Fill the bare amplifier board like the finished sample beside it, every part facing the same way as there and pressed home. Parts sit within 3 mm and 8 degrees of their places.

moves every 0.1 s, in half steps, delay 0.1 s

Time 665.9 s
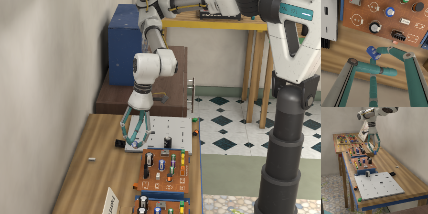C527 R486727627487599498470494405038t500546664i514504703m485504703e498632713

R524488527430506518500
R516498525442504513500
R520506525453502510500
R526512526461500508500
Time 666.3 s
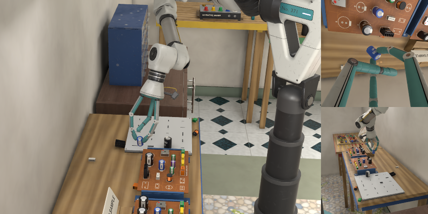C527 R489725630476589462469456416038t500546664i514504703m485504703e511620736

R531514527467500506500
R543518526469500506500
R556522523472500505500
R566526521475500504500
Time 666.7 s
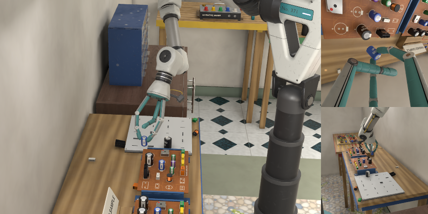C527 R494727633471579445470439427038t500546664i514504702m485504703e516614742

R568528518475500504500
R569540512477500503500
R567554508480498503500
R552560502
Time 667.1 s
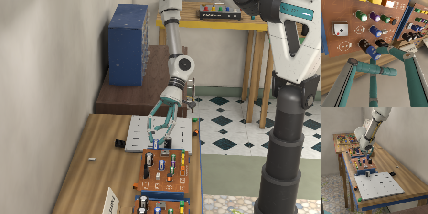C527 R505733636469570436472429436038t500546664i514504702m485504703e517615742

R532558500
R517540498
hold
hold
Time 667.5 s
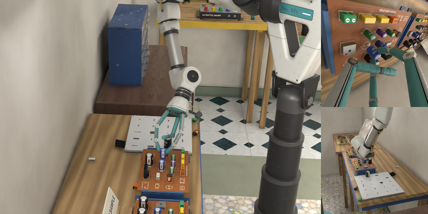C527 R510742636469567432473426439038t500546664i514504702m485504703e514624738

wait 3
R501498498
R500498496
R499500493
hold
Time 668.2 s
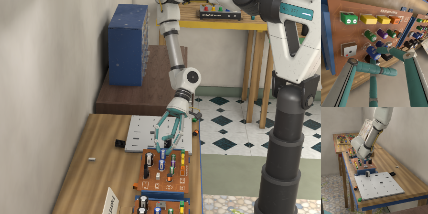C527 R510742636469567433473426439038t500546664i514504702m485504703e513624738

hold
hold
R501500498504500500500
R501504498508500498500
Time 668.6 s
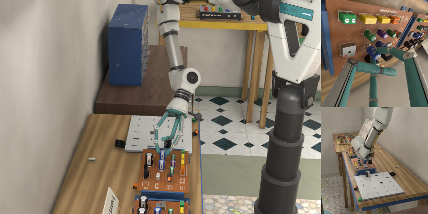C527 R509743636469567433473426439038t500546664i514504702m485504703e513625738

R501504498
R501504498
R501504498
R503504499
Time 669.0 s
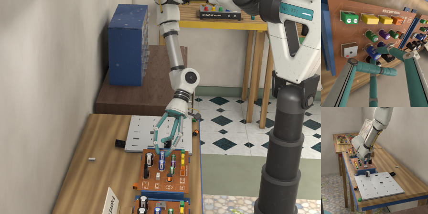C527 R509744636470570435472428436038t500546664i514504703m485504703e513625738

R504504500
R504504500
R504504500
hold
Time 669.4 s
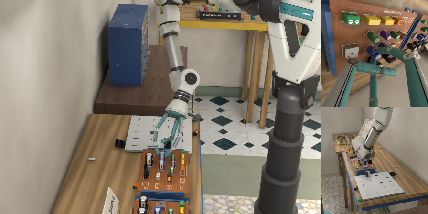C527 R509745636470570435472428436038t500546664i514505703m485505703e513626737

hold
hold
R503504499
R503508499
R503510499
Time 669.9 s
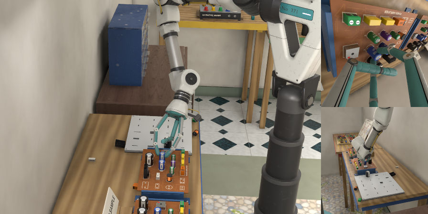C527 R509745636470570435472428436038t500546664i514505703m485505703e513626737

R503510499
R503510499
hold
hold
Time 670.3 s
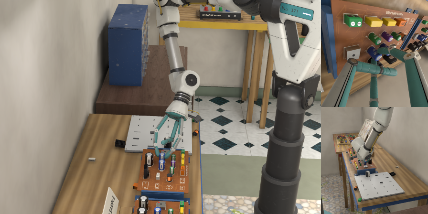C527 R509746636470569435472428436039t500546664i514506703m485506703e513627737

hold
R502496497
R500488496
R500488496
hold
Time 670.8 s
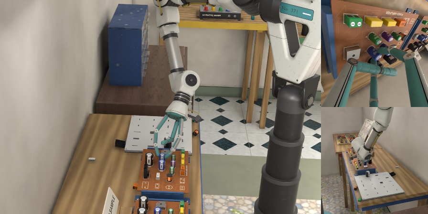C527 R509746636470570435472428436038t500546664i514505703m485506703e513627737

hold
R504494498
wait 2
Ri514508500m487508500
Ri512508499
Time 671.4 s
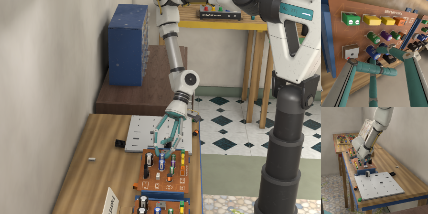C527 R509746635470570435472429436037t500546664i514503703m485503703e513626737

Ri512507499m487509500
Ri506505499m494505499
Ri500503499m502502498
Ri497502499m504500498
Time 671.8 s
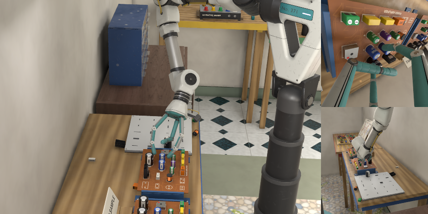C527 R509745635470570435472428436057t500546664i527511701m472512703e513626737

Rm504500498
Ri498500499
Ri499500499
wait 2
R498474499
R491454500503498499500
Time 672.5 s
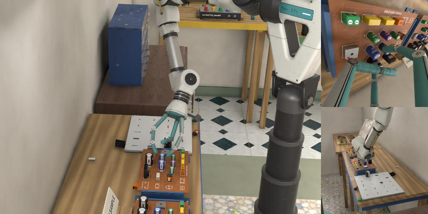C527 R509745635470570435472428436053t500546664i523513700m477513700e513626737

R474440501512498500500
R458442501522498498500
R445444499527498497500
R444454498530496496500
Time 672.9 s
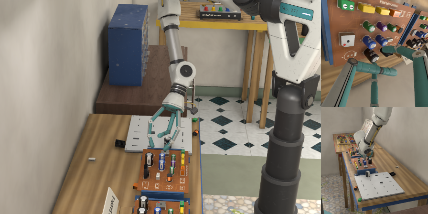C527 R505738636471574439472433432053t500546664i523513700m477513700e515619740

R445464496531496497500
R445472499534496496500
R447476500537496496500
R451478505542494494500
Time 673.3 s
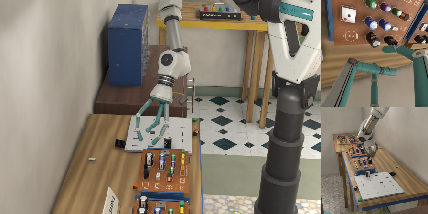C527 R494732637474584452472446420053t500546664i523513700m477513700e516615742

R458482509553492491500
R447486512561490489500
R428492510568488486500e436552418
R406502509572488483500e423558388
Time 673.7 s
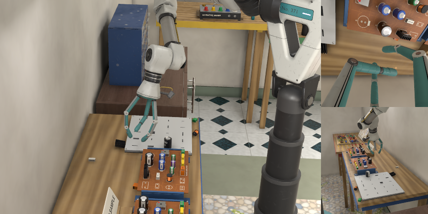C527 R485729640479595477474471408053t500546664i523513700m477513700e511619737

R393510506573488481500e418556364
R390520507573490481500
R390530507571490480500
R396542505568490481500
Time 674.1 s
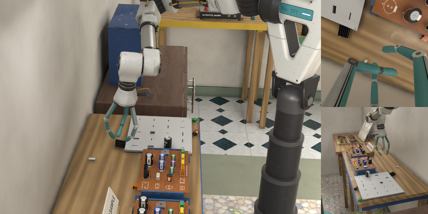C527 R469732644490598515480513403053t500546664i523513700m477513700e498629716

R405552506566490480500
R414560506563492483500
R428564505555492485500
R441564506545494489500
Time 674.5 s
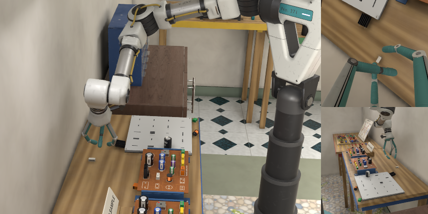C527 R452740647500586551490551414053t500546664i523513700m477513700e491639685

R462562506531496494500
R475554507517496498500
R489538507
hold
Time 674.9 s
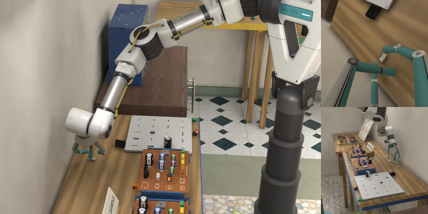C527 R444750648505574567496568426053t500546664i523513700m477513700e495650660

hold
hold
R502498501
hold
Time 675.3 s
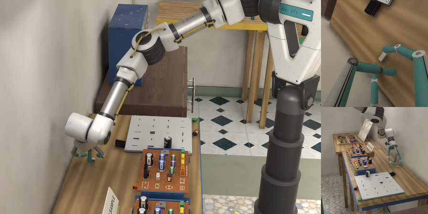C527 R443752649503573568497568427053t500546664i523513700m477513700e496652658

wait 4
R505496503
hold
hold
hold
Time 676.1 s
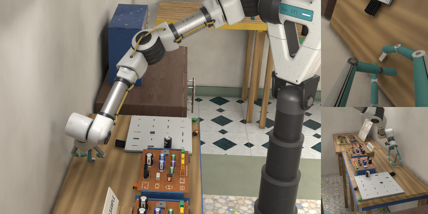C527 R443752649503573568497568427053t500546664i523513700m477513700e496652659

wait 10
R503510499500504500500
R503522499500506500500
R503528499
R503524499
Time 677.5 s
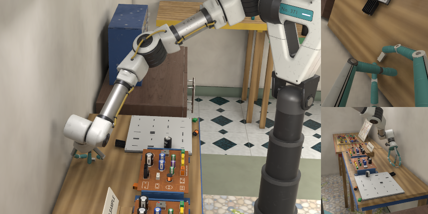C527 R443755649505573568495568427053t500546664i523513700m477513700e497654656

R504516500
R505508503
R504502500
Rm500501500
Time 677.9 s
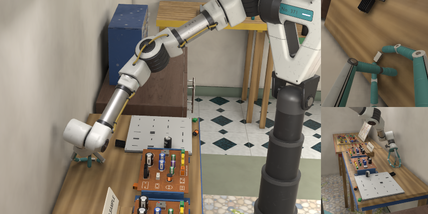C527 R443758649505573568495568427053t500546664i523513699m477512700e499656652

Ri499502500m500503499
Ri499503500m499504499
Ri499504501m499506500
Ri499505501m498506501
Ri482492497m517492498
Ri480491495m518490496
